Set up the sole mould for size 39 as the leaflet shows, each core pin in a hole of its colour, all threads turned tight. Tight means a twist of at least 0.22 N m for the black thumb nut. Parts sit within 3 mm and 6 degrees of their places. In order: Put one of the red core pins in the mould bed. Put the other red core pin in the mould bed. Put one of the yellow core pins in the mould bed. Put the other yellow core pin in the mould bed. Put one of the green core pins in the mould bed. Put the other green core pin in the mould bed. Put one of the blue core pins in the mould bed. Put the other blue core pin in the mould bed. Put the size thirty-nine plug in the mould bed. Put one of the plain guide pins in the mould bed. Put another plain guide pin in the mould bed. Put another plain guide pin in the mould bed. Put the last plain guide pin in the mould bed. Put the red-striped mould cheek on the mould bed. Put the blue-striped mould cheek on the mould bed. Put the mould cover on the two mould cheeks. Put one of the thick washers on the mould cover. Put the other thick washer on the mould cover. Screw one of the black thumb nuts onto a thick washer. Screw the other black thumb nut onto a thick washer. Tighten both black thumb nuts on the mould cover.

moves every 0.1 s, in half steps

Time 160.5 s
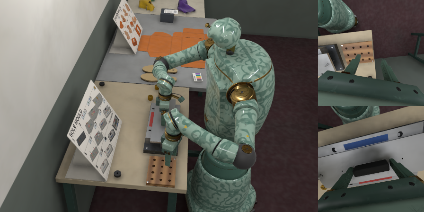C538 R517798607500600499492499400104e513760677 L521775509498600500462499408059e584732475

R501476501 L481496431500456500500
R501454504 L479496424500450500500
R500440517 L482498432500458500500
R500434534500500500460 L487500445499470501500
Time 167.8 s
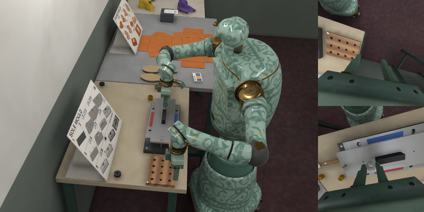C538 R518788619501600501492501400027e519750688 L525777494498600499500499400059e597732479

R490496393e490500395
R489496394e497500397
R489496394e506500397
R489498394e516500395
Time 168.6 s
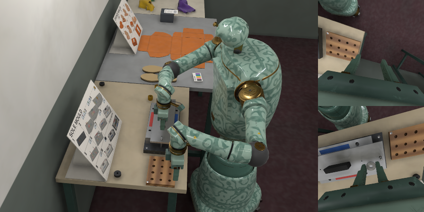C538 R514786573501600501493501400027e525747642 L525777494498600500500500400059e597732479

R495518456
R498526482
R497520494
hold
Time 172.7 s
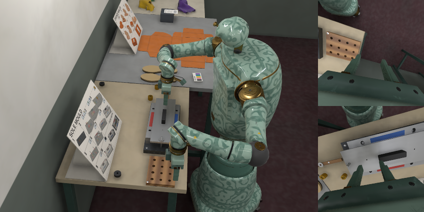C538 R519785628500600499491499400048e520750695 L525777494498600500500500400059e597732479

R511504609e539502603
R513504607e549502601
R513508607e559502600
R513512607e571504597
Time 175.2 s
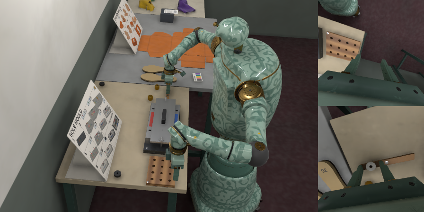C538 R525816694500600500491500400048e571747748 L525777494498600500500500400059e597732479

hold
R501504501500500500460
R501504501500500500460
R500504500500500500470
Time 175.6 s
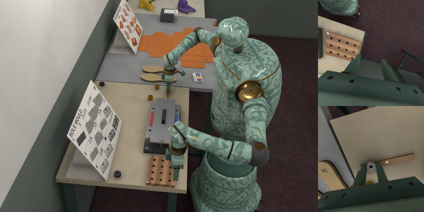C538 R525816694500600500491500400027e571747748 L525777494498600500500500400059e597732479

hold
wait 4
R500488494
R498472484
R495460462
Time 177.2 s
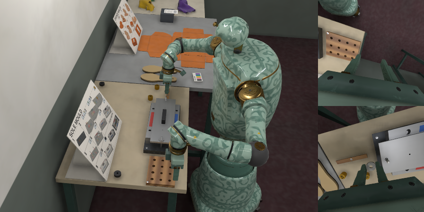C538 R521792657500600500492500400027e538754725 L525777494498600499500499400059e597732479

R494476438
R497494458
R498510476
hold
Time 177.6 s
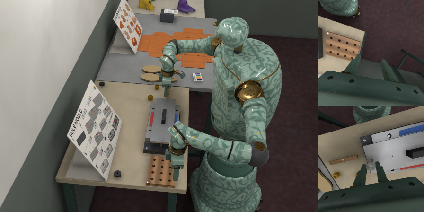C538 R520790647501600500491500400027e531753717 L525777494498600500500500400059e597732479

hold
hold
hold
R500510500
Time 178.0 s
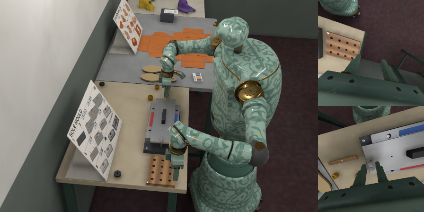C538 R520791647500600500491500400027e531754716 L525777494498600500500500400059e597732479

R500518500e508522497
R500516500
R500510500
R501506499
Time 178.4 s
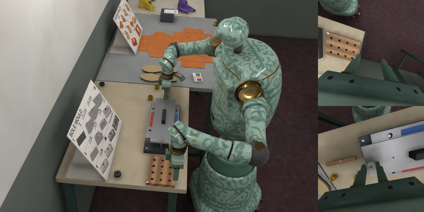C538 R520794647501600500491500400027e533757716 L525777494498600500500500400059e597732479

R501506499
R501504501
hold
hold
hold
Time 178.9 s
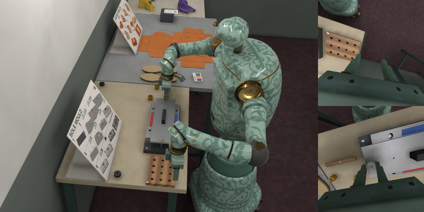C538 R520795647501600500491500400027e533758716 L525777494498600500500500400059e597732479

R500508500
R500518500
R501520501
R501518501
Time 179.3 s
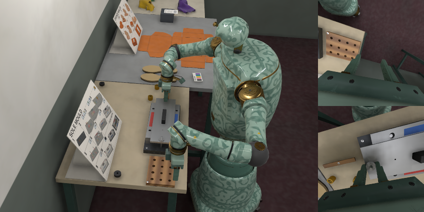C538 R520798647501600500491500400027e534760716 L525777494498600500500500400059e597732479

R500510500
hold
hold
R500502500500500500514
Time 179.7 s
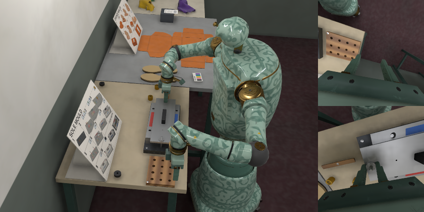C538 R520799647501600500491500400027e535761716 L525777494498600500500500400059e597732479

hold
hold
hold
R501490501
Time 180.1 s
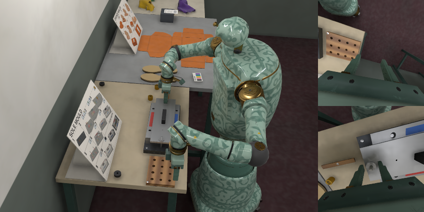C538 R520799647501600500491500400041e535761716 L525777494498600500500500400059e597732479

R500470503500502500500
R489458511500510500500
R473458527500522500500
R460472544500540500515
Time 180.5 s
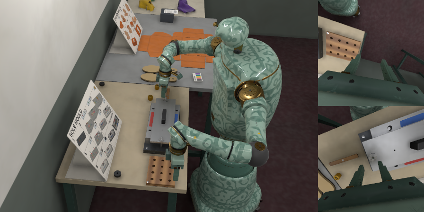C538 R516791651500600500479500402041e533754719 L525777494498600500500500400059e597732479

R446492559500560500500e520484534
R440506564500572500500e524492532
R444514560501578499500e522492529
R448514556500578500500e517492522
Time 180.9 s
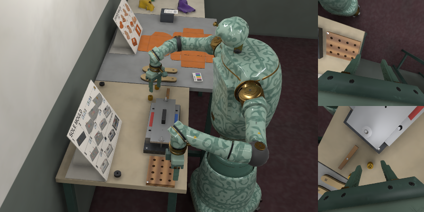C538 R503793664501600499430501428056e537751726 L525777494498600500500500400059e597732479

R451514553501578501500e514494517
R451514553501580501500
R453514552500578500500
R453514552500578500500
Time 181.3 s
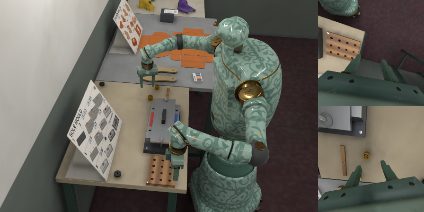C538 R492796676501600499402501482056e540750729 L525777494498600500500500400059e597732479

R453514552501578501500
R453514552501578501500
R450514554501578501500
R446514559501578501500
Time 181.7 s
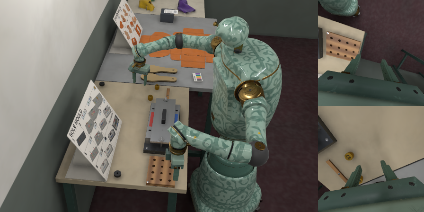C538 R480800688501600500409501542056e540748729 L525777494498600500500500400059e597732479

R440516562501578501500
R443518559500568503500
R450520554500552503500
R464524540501534501500
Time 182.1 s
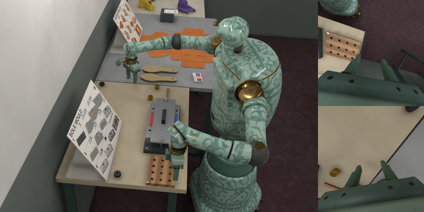C538 R468804700501600499438501579056e536748726 L525777494498600500500500400059e597732479

R480528520501516501500
R492524506
hold
R501500499500500500500
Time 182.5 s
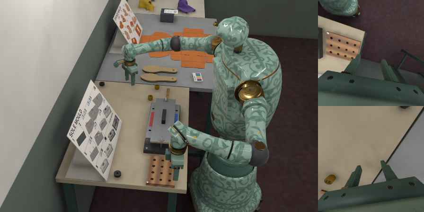C538 R467808702501600500442501582056e535750724 L525777494498600500500500400059e597732479

hold
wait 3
B502500500
B505500500
B509501500
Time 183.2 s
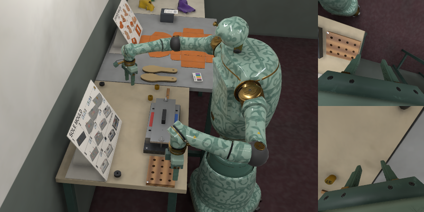C538 R466808702501600500442500581056e534750723 L524777494498600500500500400059e596732479

B513501499
R500500500 B516501499
B518501499
B520501499
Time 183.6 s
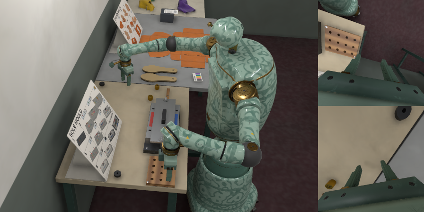C538 R459808701501600500442501582056e528750722 L517777493498600500500500400059e589732477

B522501499
B524501499
B525502499
B525502499
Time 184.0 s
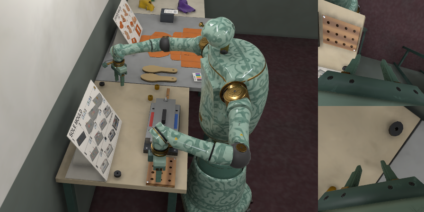C538 R449808699501600500442501582056e518750721 L507777492498600500499500400059e578732476

B524501499
B523501500
B522501500
B520501499
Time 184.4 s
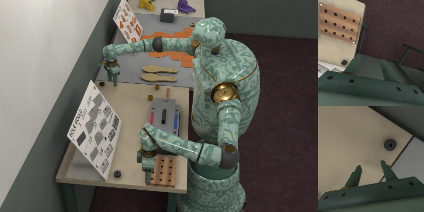C538 R439808698501600500443501582056e508750719 L496777490498600500499500400059e568732474

B517501499
B515501499
B512501500
B507501500
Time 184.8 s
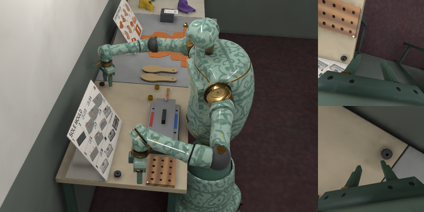C538 R432808697501600500443501582056e501750718 L489777489498600500499500400059e561732473

B504500500
hold
hold
hold
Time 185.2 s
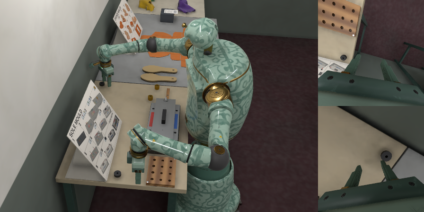C538 R432808697501600500443501582056e500750718 L488777489498600500499500400059e560732472

hold
R494492506500506500500
R486488514500514500500
R479490521500528500500
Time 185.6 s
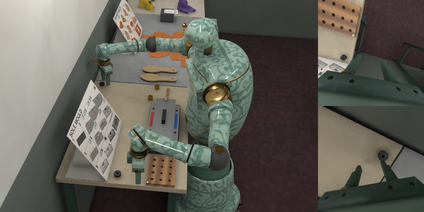C538 R429807699501600500449501586056e499749717 L488777489498600500499500400059e560732472

R473498527500542500500
R471502530500546500500
R472504529501540501500
R479512521501526501500
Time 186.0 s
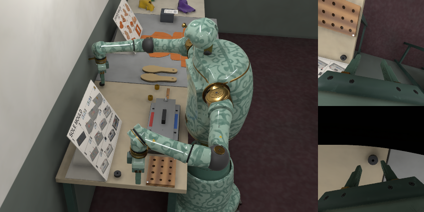C538 R423808705501600500479501598056e495748712 L488777489498600500499500400059e560732472

R489516511501512501500
R496510504501504501500
hold
R501500501
hold
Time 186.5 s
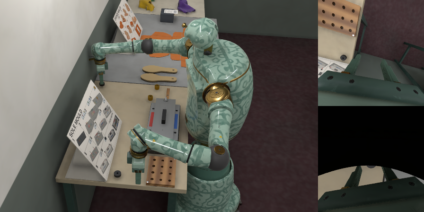C538 R422810706501600500482500598056e494748710 L488777489498600500499500400059e560732472

hold
R501510501
R503522500
R503528500
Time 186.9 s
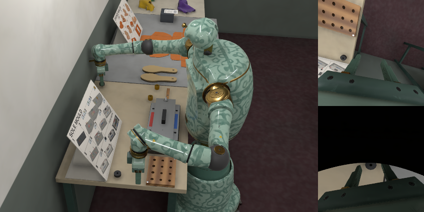C538 R422813706501600500482500598056e494749709 L488777489498600500499500400059e560732472

R500528500497500500500
R500528500
R500524500
R500514500
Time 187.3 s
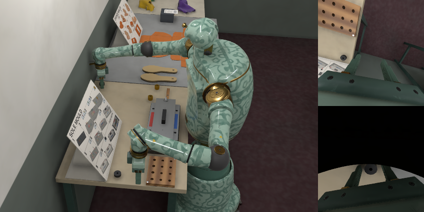C538 R422818706500600499482501598056e493751707 L489777488498600500499500400059e560732472

R501510499500500500460
R501508499500500500460
R501508501500500500461
R501508501
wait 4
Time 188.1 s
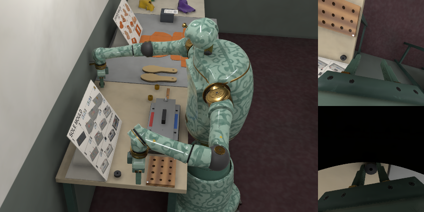C538 R422818706500600500482500598031e494752707 L489777488498600500499500400059e560732472

R506492497500494500500
R513476490500486500500
R529466476499466499500
R545470460499444499500
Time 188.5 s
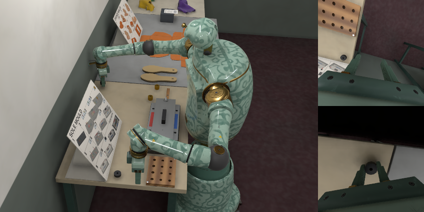C538 R425814703500600500469500595031e497751712 L488777489498600500499500400059e560732472

R550474454499426499500
R550478454499416499500
R548480457499414499500
R545480460500414500500
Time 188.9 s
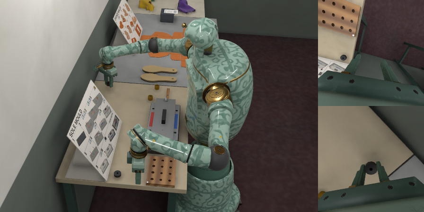C538 R436809693500600500420501560031e503752720 L488777489498600500499500400059e560732472

R542480463500414500500
R541482464500414497500
R536484466500414497500
R536484466499414499500
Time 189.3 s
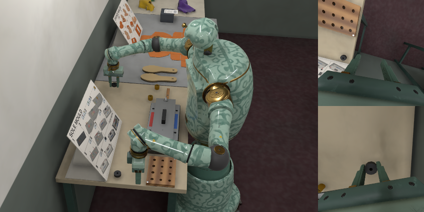C538 R445805685501600500400501499031e506752723 L488777489498600500499500400059e560732472

R538484467500416500500
R536484468500416500500
R534484468499414499500
R535484467499414499500
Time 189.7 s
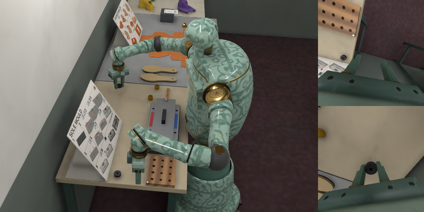C538 R453802678500600500422500437031e508752725 L488777489498600500499500400059e560732472

R535484467500416500500
R536484468500416500500
R535484467499416499500
R535484467500414500500
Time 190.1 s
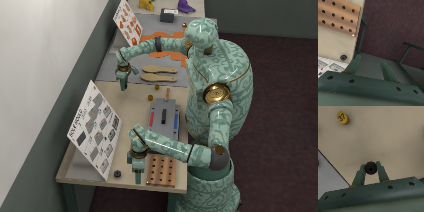C538 R461798671500600500476500403031e508753725 L488777489498600500499500400059e560732472

R536484466500414500500
R539482466500416500500
R541482464499416499500
R541482461500416497500
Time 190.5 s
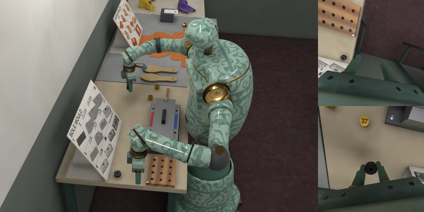C538 R469795663500600500541500409031e508754723 L488777489498600500499500400059e560732472

R545480457501416499500
R549478456500416500500
R548480457499426499500e484510479
R545484460499438499500
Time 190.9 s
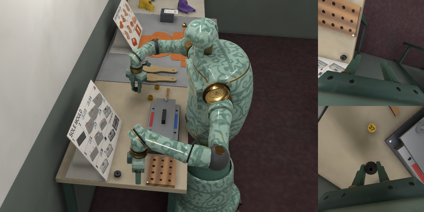C538 R480790654500600500587500450031e504755719 L488777488498600500499500400059e560732472

R532494470500458500500
R520506483500478500500
R511508491
R503502497500498500500
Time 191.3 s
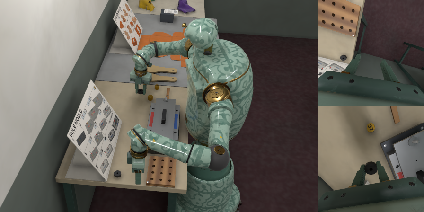C538 R485790649500600500595500470031e502757716 L488777489498600500499500400059e560732472

hold
hold
B499500500
B491498500
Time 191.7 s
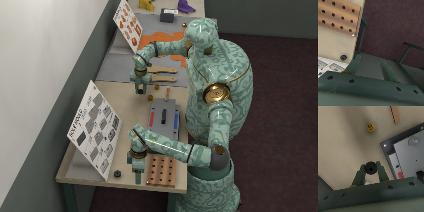C538 R485790649500600500595500470031e502757716 L488777489498600500499500400059e560732472

B476495500
B461493501
B454492501
B455492501
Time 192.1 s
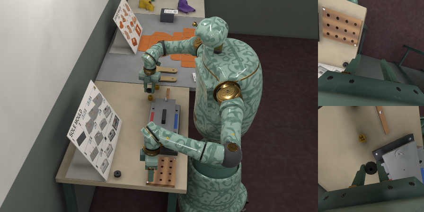C538 R500790654500600500595500470031e517757720 L504776493498600500499500400059e575732477

B463493501
B478496501
hold
hold
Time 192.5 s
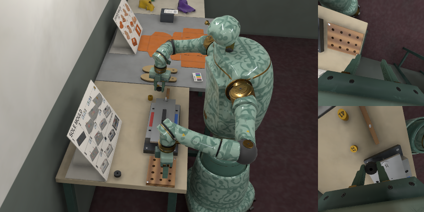C538 R510790657500600500596500470031e527757724 L515776496498600499499499400059e586732480

hold
hold
hold
hold
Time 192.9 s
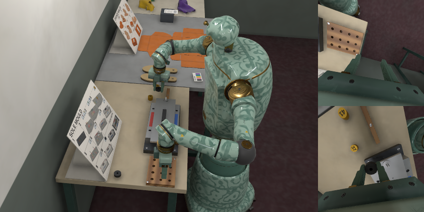C538 R509790657500600500596500470031e526757723 L514777496498600500499500400059e585732480

R500500500
hold
hold
R506490497500496500500 L492498506500490500500
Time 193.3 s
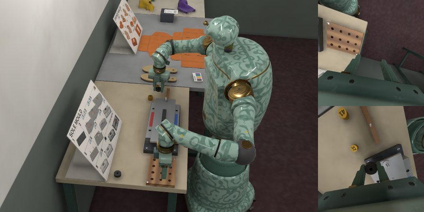C538 R509790657500600500596500470031e527757724 L514777496498600500499500400059e585732480

R510482493500488500500 L480498512500478500497
R515488487500472500500 L468508519500462500500
R521498481500458500500e489496489 L459520525500446500500
R525502477500446500500e489500486 L455526526500432500500
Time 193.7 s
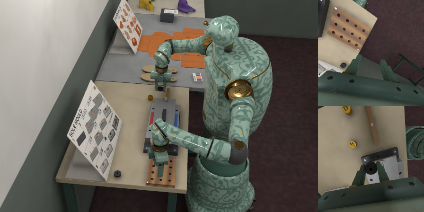C538 R513788654500600500600500490031e524755722 L507779500499600500527500404056e578734482

R528504474499438499500e488502483 L455526526500424500500
R529506476499438499500 L458526526500422500500
R527508478500446500500 L459524525500422500500
R521514484500464500500 L461522523499422501500
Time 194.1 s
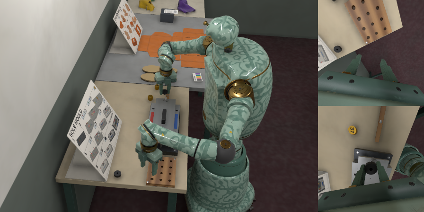C538 R519790649500600500594500535031e522757717 L497785505500600500577500436056e567736486

R513516490500482500500 L465522522499422501500
R507510496 L465520522501420501500
L463520520501422501500
R500500500 L463520520499422501500
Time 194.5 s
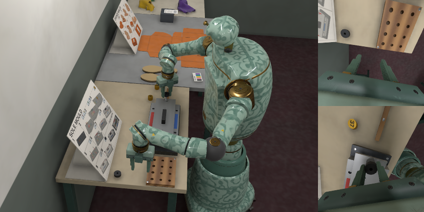C538 R520792647500600500590500543031e523760716 L488790510500600500600500491056e559737490

L465520522499422501500
L465520522500422500500
L465522522501420501500
L462522522501420501500
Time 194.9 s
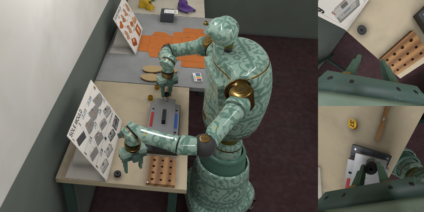C538 R520792647500600500591500543031e523760716 L480795515500600501587500550056e551738495

L461522523500422500500
L458524526499422501500
L454526527499422501500
L452528526500428500500
